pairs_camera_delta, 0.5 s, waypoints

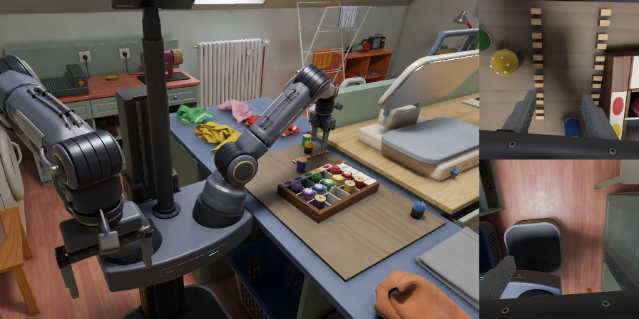R -214 193 574, -4 87 50, -84 24 -49, 110. L 333 -76 1438, -4 87 49, 47 45 -76, 55. Base. Camera 1598, 4 -87 -50

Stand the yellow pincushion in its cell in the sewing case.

R: position x=+0 y=+0 z=+0 | L: position x=-16 y=-32 z=+84 rotation rx=+0.5 ry=-7.3 rz=-4.6 | base forward=+0 left=+0 turn_left=+0.0
